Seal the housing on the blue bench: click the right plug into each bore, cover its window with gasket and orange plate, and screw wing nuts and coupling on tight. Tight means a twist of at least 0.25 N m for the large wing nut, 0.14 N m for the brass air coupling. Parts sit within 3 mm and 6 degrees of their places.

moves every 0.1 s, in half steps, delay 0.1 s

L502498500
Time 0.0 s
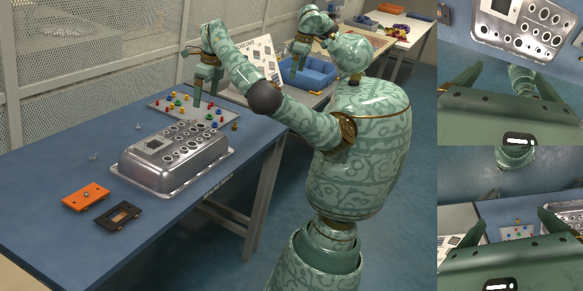C528 R596627650499600501457500410110e632593709 L508634574500600501544499590110e545601515

R502494500 L502494498e516470500
R504480498e506482496 L502480498e524450500
R506464498e512466494 L504460498e516454500
R506452498500500502500e514454492 L506448498500500502500e508458504
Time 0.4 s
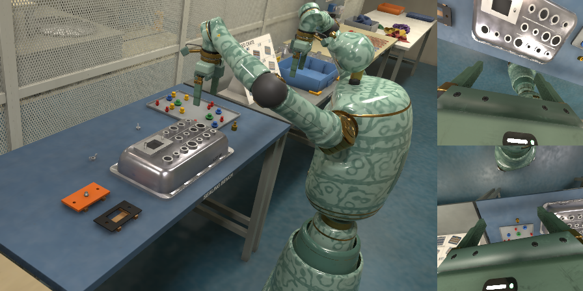C528 R596623650500600501457500410110e633589708 L509630574500600501544499590110e548594515

R502444498e516448490 L504444498e510450506
R502446500e514448490 L500446500e512448506
R502452500e512452492 L500454500e510452506
R500456500e512452492 L500456500e510454506
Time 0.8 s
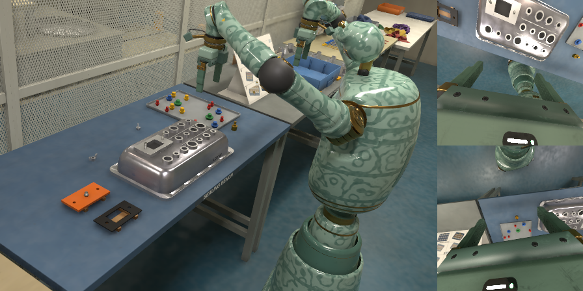C528 R597612649499600500456500410110e636579706 L509619573500600501544500590110e550583516

R498460500e510454492 L500458500e508456506
R500458500e510454492 L500458502e508456506
R500460502e508458494 L500462502e506458506
R498472502e506464498 L498472500500500500500e504464502
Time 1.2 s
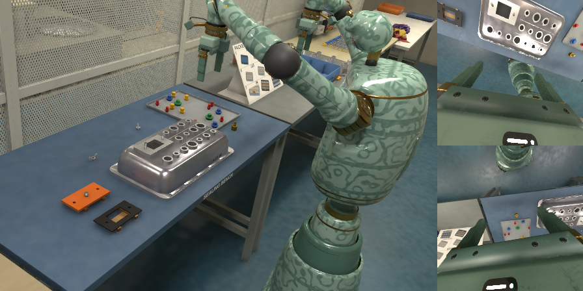C528 R596603650499600501456500410110e638569705 L509610574500600501544499590110e552574518

L498490500
R498498500
R500500502500500498500 L500502500
R500496500
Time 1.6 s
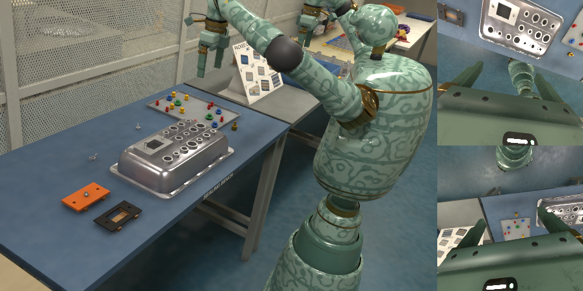C528 R596602650499600500457500410110e638567705 L508609574500600501544500590110e552572518

hold
R504500502500502500460 L506500496
R512516516500514500460 L516516484
R524536532500530500460 L530536468
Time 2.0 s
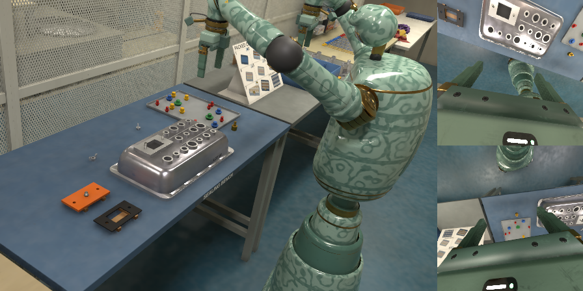C528 R596603651500600500453500412077e639568706 L510610573500600501544499590110e552573516

R536554548500544500460 L546552452
R545564558500554500464 L557562443
R549570564500560500500 L563568439500500498500
R549570564500560500500 L561570437
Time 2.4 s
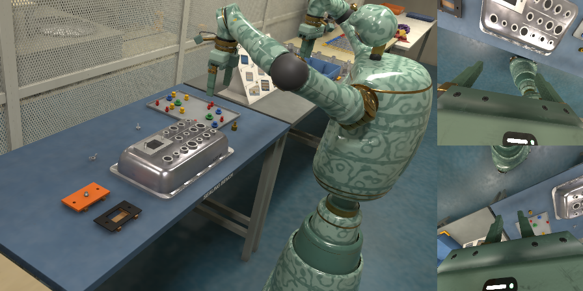C528 R603614661499600500428500431032e647576714 L519621563499600501544500590110e555578503

R547570564500558500500 L561570437
R547570564502560498500 L561572437
R547570564502560498500 L561570437
R547570562500558498500 L559570437
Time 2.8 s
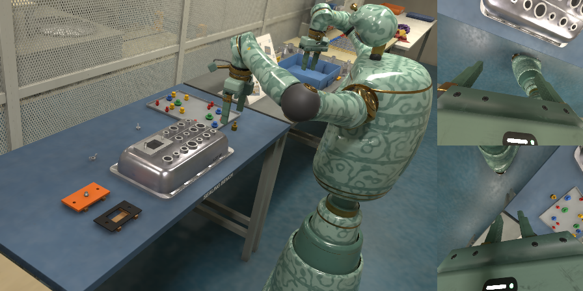C528 R614631676500600500404500474032e667592724 L533639548500600501544499590110e564594483

R547570564500558500500 L559570437
R547570566502558500500 L559568439
R547568564502558500500 L552558448
R547568564502558498500 L538544460
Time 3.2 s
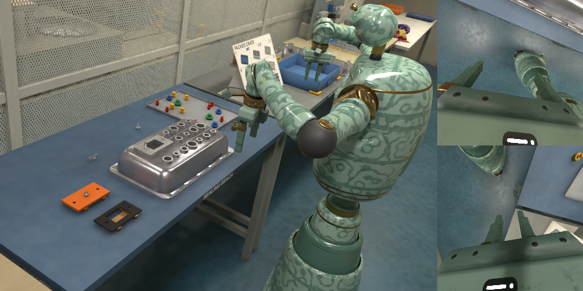C528 R624646690499600500401499516032e687605724 L545653536500600501543499590110e576610472

R547572566502560498500 L522526476
R545570564502558500500
R539558556502548500500
R528542542502536500500
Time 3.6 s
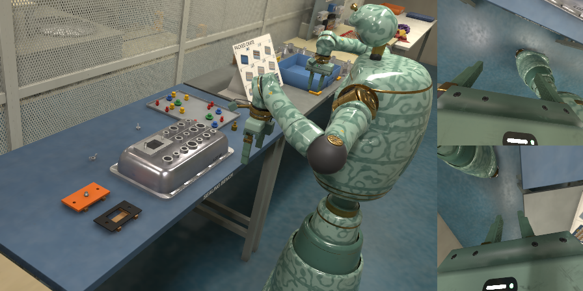C528 R633661703500600500416500554032e704612718 L547656533500600500544500590110e580614470

R514522524502520500500
R506508508
hold
hold
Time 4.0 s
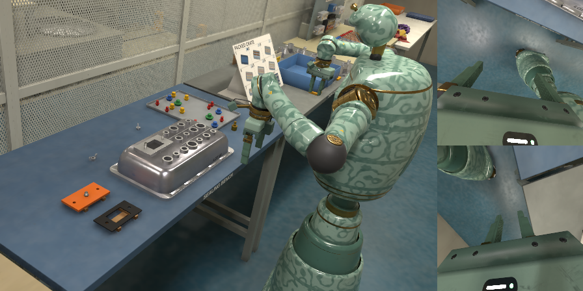C528 R635664706500600500421500561032e707613716 L547656533500600500543500590110e580614470

hold
B503500505
B507500514
B512501525
B517501535
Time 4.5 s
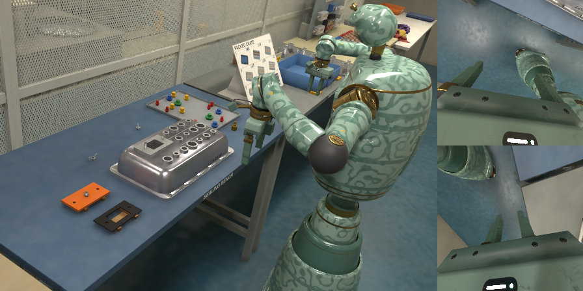C528 R630664706499600500419499559032e699613719 L547656531500600500541500591110e582614468

B521501543
B525502552
B528502558
B531502563
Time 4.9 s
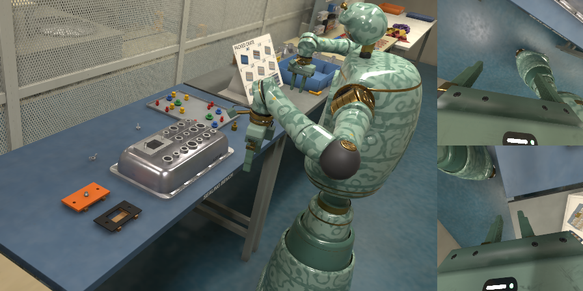C528 R605664705499600500412499548032e670613728 L547656520500600500528500596110e591614462

B533503567
B534503570
B534503569
B533503568
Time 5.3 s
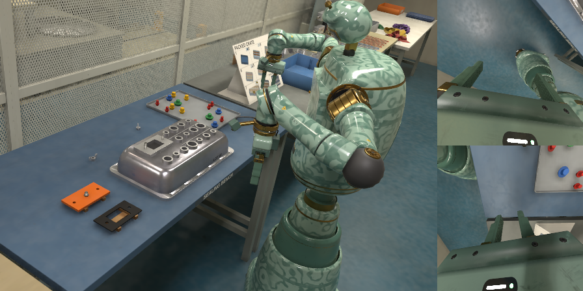C528 R570664697500600500404500529032e628613732 L549656505500600500509500600110e604614456

B532502565
B530502561
R500500500 B526502554
B523502548
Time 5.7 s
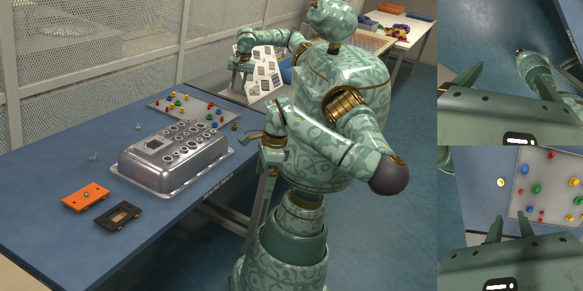C528 R538664684500600500401500511032e590613729 L553656491500600500490500600110e616614453

B519501539
B515500529
B510500519
B504500509
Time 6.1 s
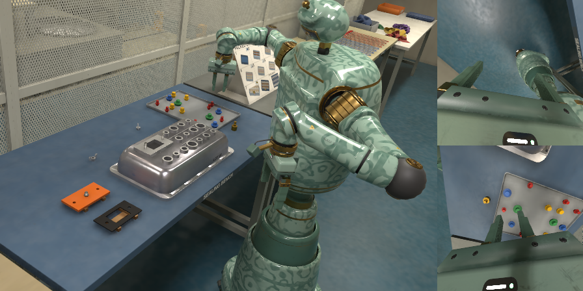C528 R523664674500600500400500501032e574613726 L557656484500600500481500598110e622614453

hold
hold
hold
hold
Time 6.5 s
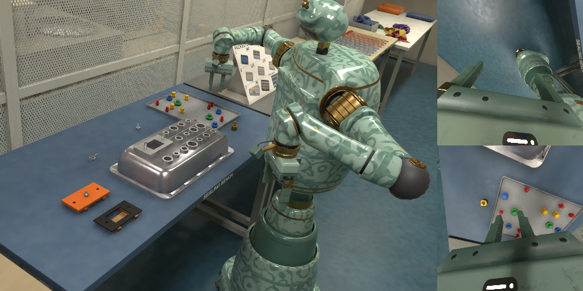C528 R521664673499600500400499500032e571613725 L558656483500600500479500598110e623614453

hold
hold
R508524498
R512552496
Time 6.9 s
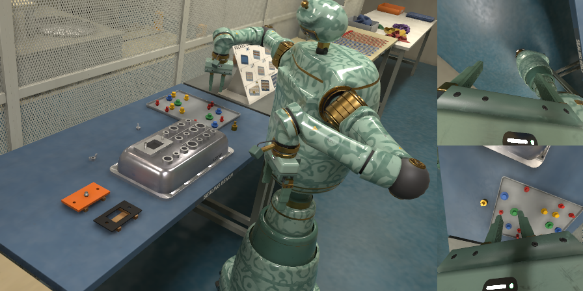C528 R521664673499600500400499500032e571613725 L558656483500600500479500598110e623614453

R518576494
R522590494
R522588494
R516580496
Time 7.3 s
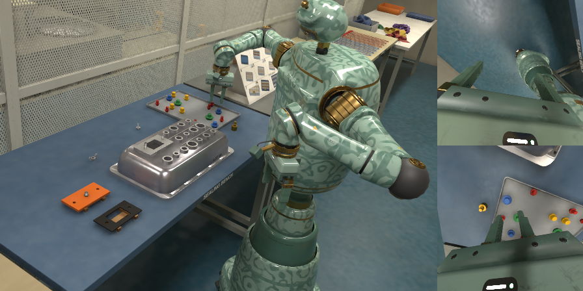C528 R525681671500600500400500500032e571614725 L558656483500600500479500598110e623614453

R510562498
R506546500
R502524500
R500508500
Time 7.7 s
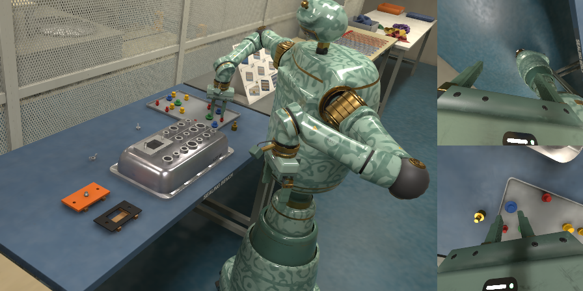C528 R526694671500600500400500500032e568614725 L558656483500600500479500598110e623614453

hold
hold
R500498500500500498500
R500500500500500498495
R498508496
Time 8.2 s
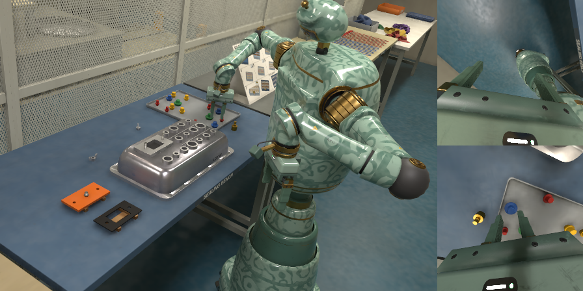C528 R526694671500600500400500500032e568614725 L558656483500600500479500598110e623614453

R498514494
R498510494
hold
hold
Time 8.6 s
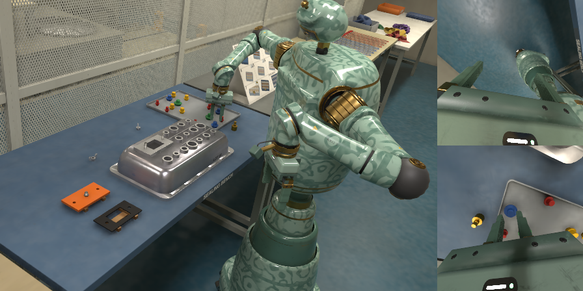C528 R526696670500600500400500500027e566614724 L558656483500600500479500598110e623614453

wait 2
R500502502
R500504502
R500508500
R500510500
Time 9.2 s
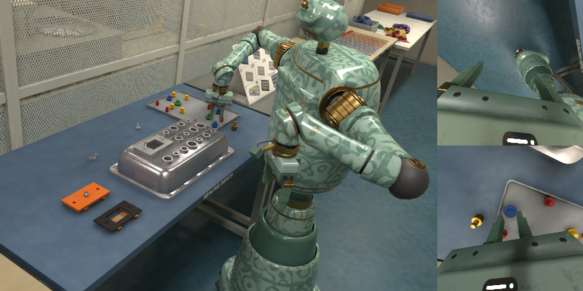C528 R526697670500600500400500500027e565614724 L558656483500600500479500598110e623614453

R500512500
R500512500
R502510500
R502510500
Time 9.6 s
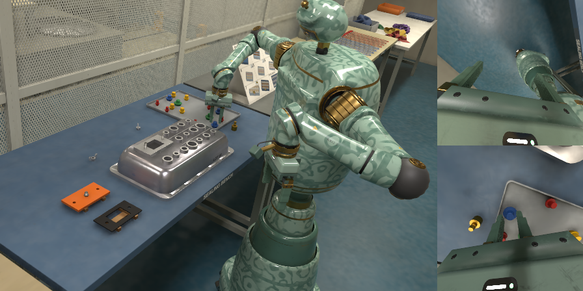C528 R525699670500600500400500500027e564615724 L558656483500600500479500598110e623614453

R500510500
R500512500
R500512502
R500510502
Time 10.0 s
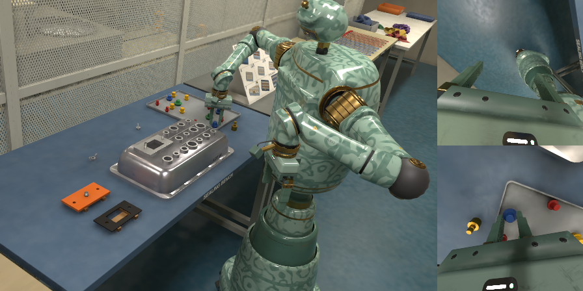C528 R525702670500600500400500500027e563615723 L558656483500600500479500598110e623614453

R500500500
hold
hold
hold
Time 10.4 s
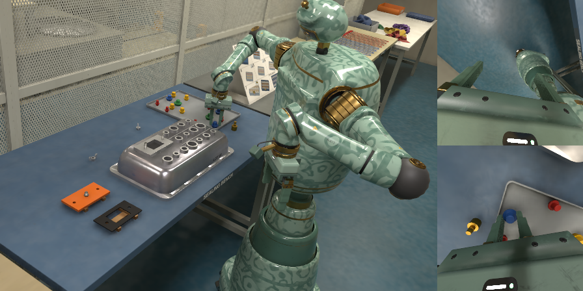C528 R525702670500600500400500500027e563615723 L558656483500600500479500598110e623614453

hold
hold
R500500502500500500473
hold
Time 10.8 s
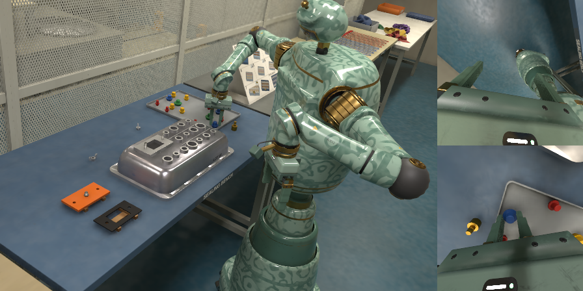C528 R525702670500600500400500500017e563615723 L558656483500600500479500598110e623614453

hold
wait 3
R498474496
R496444490
R488428464
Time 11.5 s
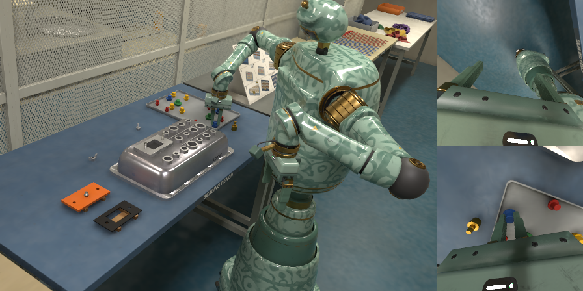C528 R525698669500600500400500500016e565614724 L558656483500600500479500598110e623614453

R477428438
R469430418
R465432410
R467434408
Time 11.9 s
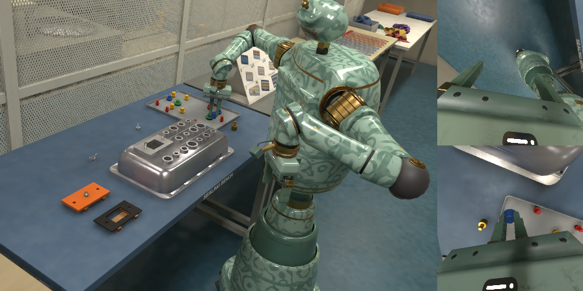C528 R520683656500600500400500500016e549612718 L558656483500600500479500598110e623614453

R467438408e401468441
R465446404e403468431
R463456400
R463474396
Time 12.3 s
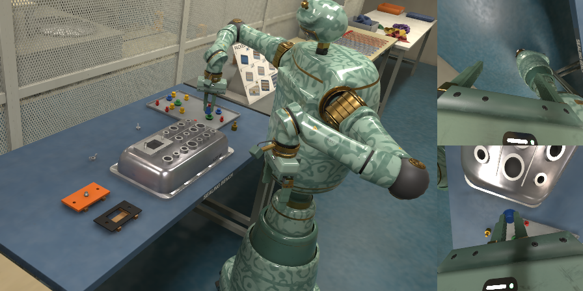C528 R513671636500600501400500500016e529606704 L558656483500600500479500598110e622614453

R461488392
R461498392
R459500392498500502500
R459500392
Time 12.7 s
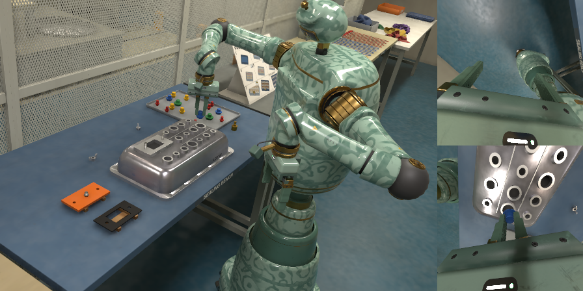C528 R505668614501600501400501500016e513605682 L558656483500600500479500598110e622614453

R459500392
R459502392
R459502392
R459502392
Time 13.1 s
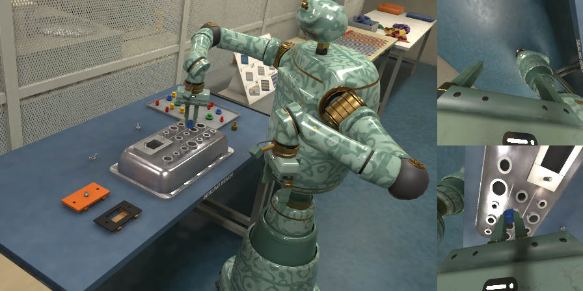C528 R497668590501600500400501500016e506606659 L558656483500600500479500598110e622614453

R459500392
R459500394
R459502396500500504500
R463510408
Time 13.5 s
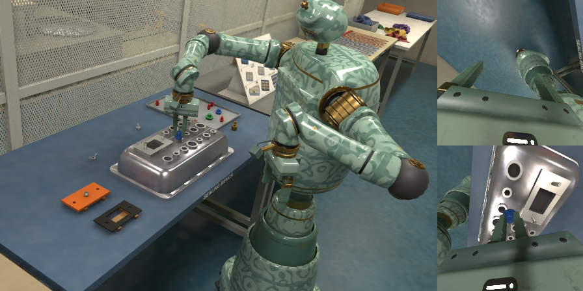C528 R489668567502600500400502500016e507606634 L558656483500600500479500598110e622614453

R467520424
R480532458
R490538486
R494526500498500502500
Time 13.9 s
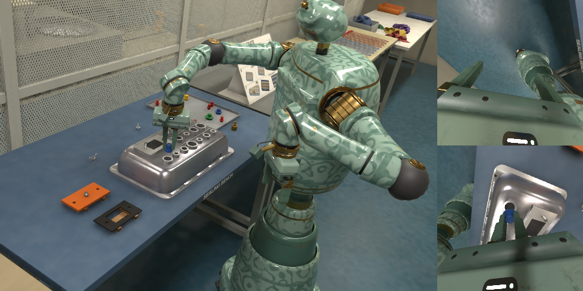C528 R485672554501600501400501500016e510609621 L558656483500600500479500598110e622614453

hold
hold
hold
hold
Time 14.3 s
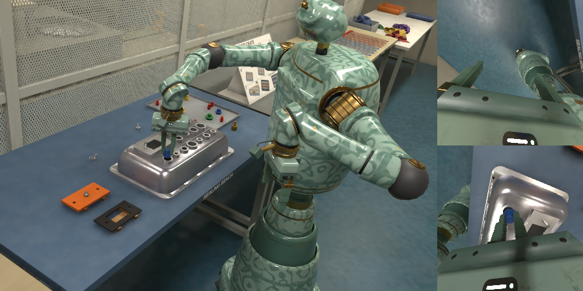C528 R484675554500600500400500500016e510612621 L558656483500600500479500598110e623614453

hold
R500498502
R500498502
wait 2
R502500500
R506502500
R508502498
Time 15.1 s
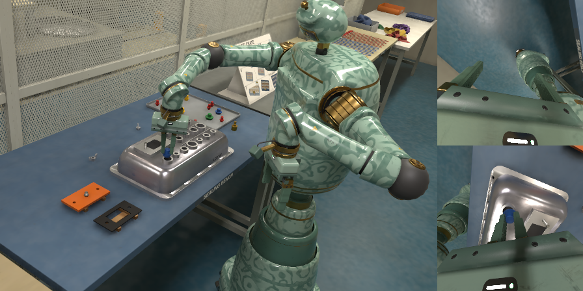C528 R484675554500600500400500500016e510612621 L558656483500600500479500598110e623614453

hold
R502502500
R500508502
R500510502
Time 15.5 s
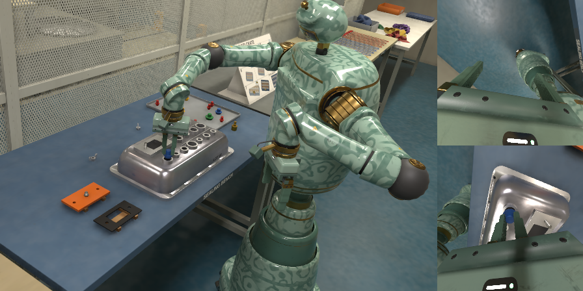C528 R485676554500600500400500500016e510612621 L558656483500600500479500598110e623614453

R500510500
R500510500
R502514500
R502518500
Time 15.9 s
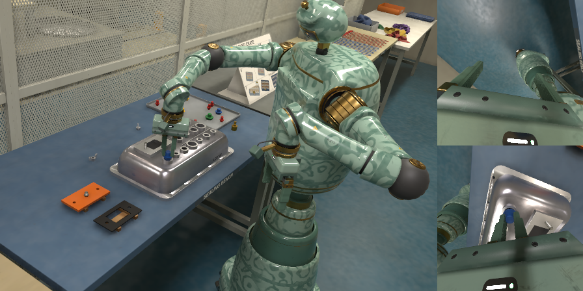C528 R485677554500600500400500500017e510613621 L558656483500600500479500598110e623614453

R502524500
R502528500
R498500500500500500500
R500500500
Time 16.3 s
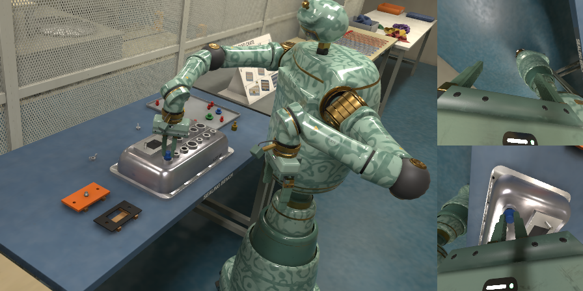C528 R485677554499600501400499500016e510613620 L558656483500600500479500598110e623614453

hold
hold
hold
hold
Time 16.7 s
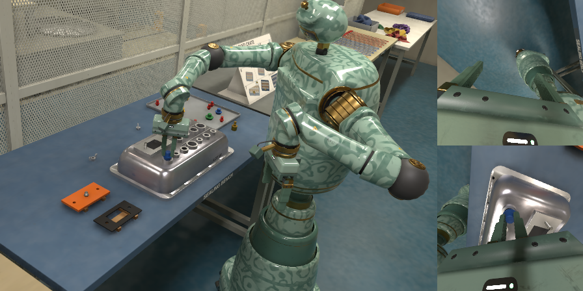C528 R484677554499600500400499500016e510613621 L558656483500600500479500598110e623614453

R502498502500498498500
hold
R500496500
hold
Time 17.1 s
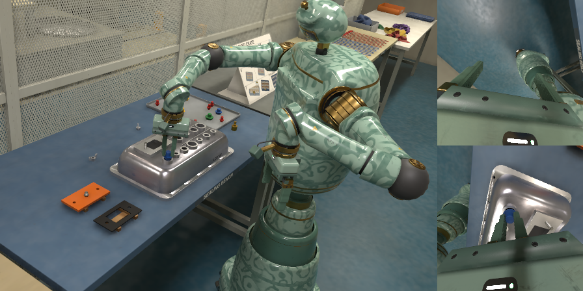C528 R485677554500600500400500499016e510612621 L558656483500600500479500598110e623614453

R500498500
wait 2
R500502502
R502506500
R502508500
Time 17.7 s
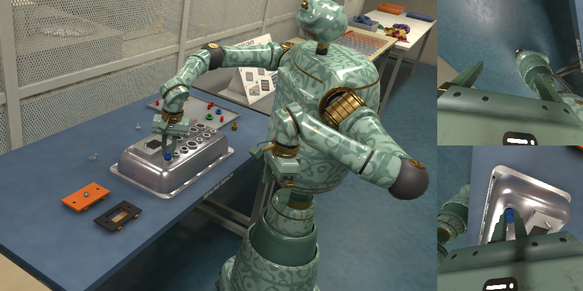C528 R484677554500600500400500499016e510613621 L558656483500600500479500598110e623614453

R502508500
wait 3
R500506500
hold
R502506502
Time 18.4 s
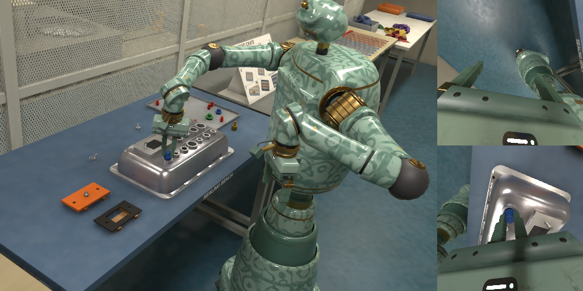C528 R484677554500600500400500499016e510613621 L558656483500600500479500598110e623614453

hold
hold
R504506500
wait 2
R504506498
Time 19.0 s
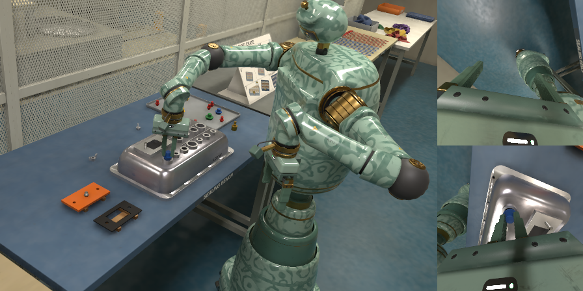C528 R485677554499600500400499499016e510612621 L558656483500600500479500598110e623614453

R502506496
hold
R500506500
R498506500
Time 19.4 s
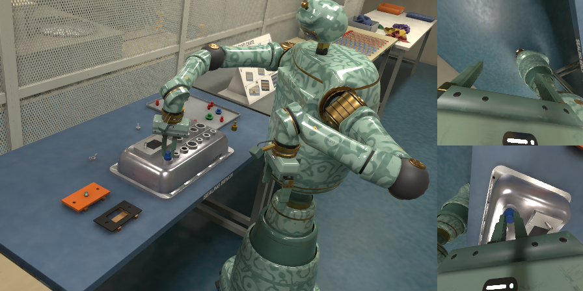C528 R485678553500600500400500499016e510613620 L558656483500600500479500598110e623614453

R498502500
R500502500
R500504500
R500504500
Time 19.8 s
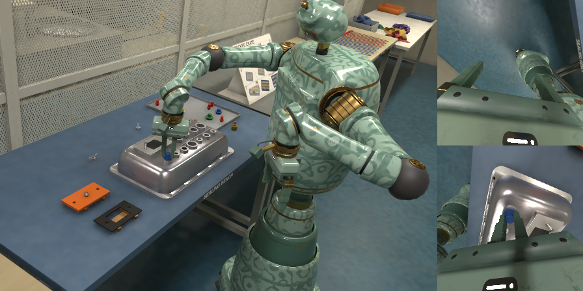C528 R485678553500600500400500499016e510613620 L558656483500600500479500598110e623614453

R500504500
R502506500
R502506500
R502508500500500498500
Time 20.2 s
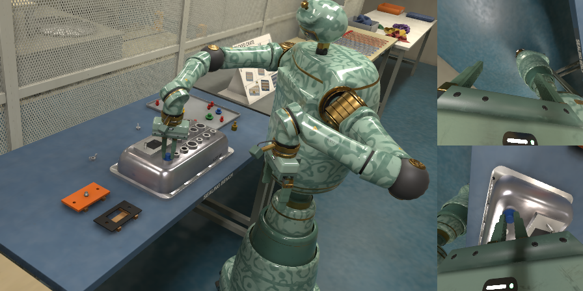C528 R485679553500600500400500499016e510614620 L558656483500600500479500598110e623614453

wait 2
R500508500500500500500
hold
R500506500
hold
R500500500
hold
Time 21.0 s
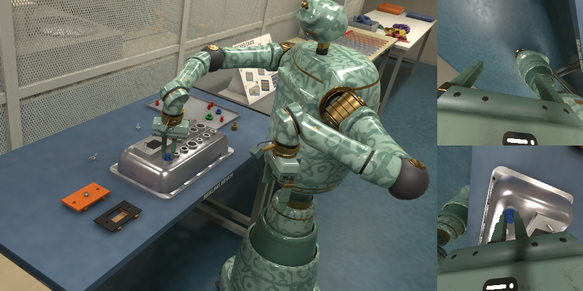C528 R485679553501600500400501499016e510614620 L558656483500600500479500598110e623614453

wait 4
R500502500
R500506500
R500510500
R500516500
R500520500
R500524500
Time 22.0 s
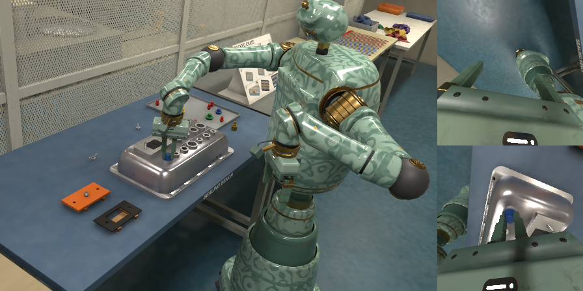C528 R485679553500600499400500500016e510614620 L558656483500600500479500598110e623614453

R500528500
R500532500
R498502498500500500500
hold
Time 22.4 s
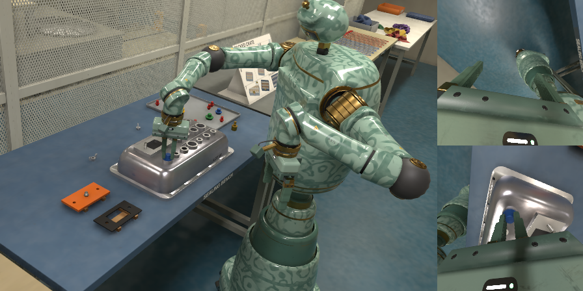C528 R485679553500600499400500500016e510614621 L558656483500600500479500598110e623614453

hold
R498502498500500500500
hold
hold
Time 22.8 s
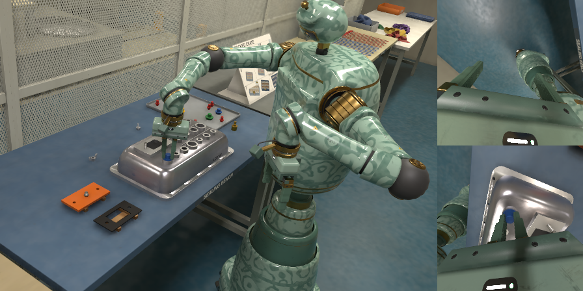C528 R485679553500600499400500500016e510614621 L558656483500600500479500598110e623614453

R498500498
R498498498
hold
hold
R498496498
R498494498
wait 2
R498494498500500500512
hold
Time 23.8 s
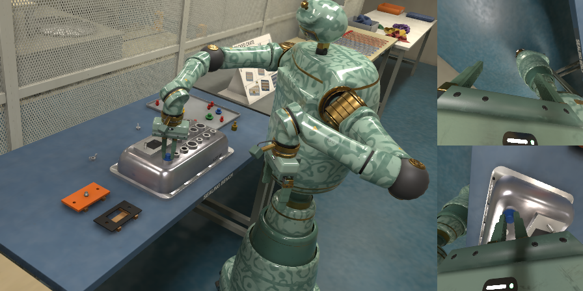C528 R484679553500600499400500500029e510614621 L558656483500600500479500598110e623614453

hold
R502494502
R502474504
R502454512
